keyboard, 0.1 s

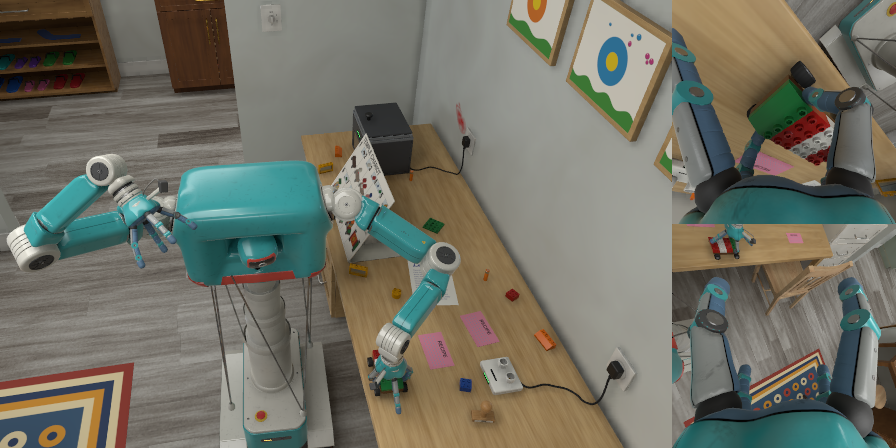R -381 879 913, 61 66 -44, -69 16 -71, 126, tips 0 -73 123, 72 0 123, 0 72 123, -72 0 123. L 164 1366 868, 4 100 8, -99 5 -16, 58, tips 0 33 121, 98 0 107, 0 -38 122, -98 0 107. Base. Camera 1412, 1 67 75, 100 -1 0

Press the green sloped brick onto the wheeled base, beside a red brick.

L> r1 z2 thumb 0 2 0
